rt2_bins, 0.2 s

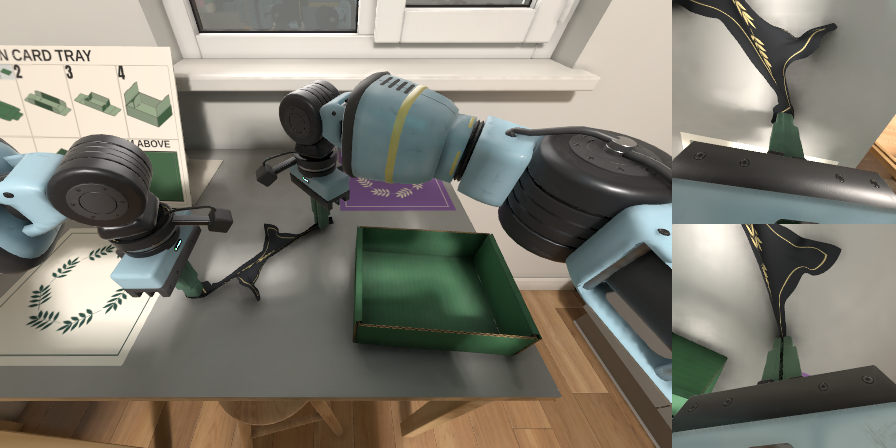R 598 28 798, -1 -2 -100, 77 64 -2, 2. L 450 226 793, 1 0 -100, -100 -1 -1, 0. Base. Head 0 46. Camera 241 0 1153, 70 0 -72, 0 -100 0

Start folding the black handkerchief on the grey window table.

0 128 128 128 128 128 128 255 128 128 128 128 128 128 255 128 128 128 128 128
